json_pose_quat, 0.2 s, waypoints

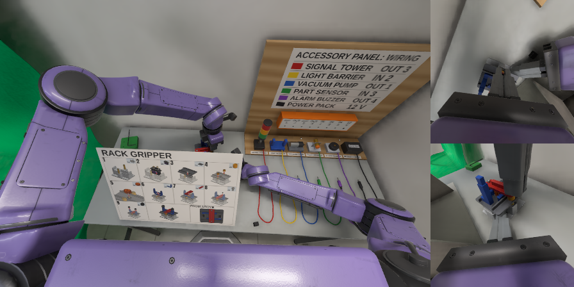R 453 15 871, 47 77 -42, 85 -52 0, 0. L 495 21 925, 0 0 -100, -91 -41 0, 6. Base. Head 1 58. Camera 119 1 1538, 54 1 -84, 3 -100 0
{"right": {"position": [0.453, 0.015, 0.871], "rotation": [0.263, -0.735, -0.413, -0.469], "gripper": 0.000}, "left": {"position": [0.495, 0.021, 0.925], "rotation": [0.001, 0.839, -0.544, -0.002], "gripper": 0.006}, "base": [0.000, 0.000, 0.000], "head": [0.026, 1.004]}

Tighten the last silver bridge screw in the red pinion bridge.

{"right": {"position": [0.453, 0.015, 0.867], "rotation": [0.260, -0.738, -0.414, -0.466]}, "left": {"position": [0.489, 0.020, 0.925], "rotation": [0.004, 0.606, -0.796, 0.001], "gripper": 0.000}}
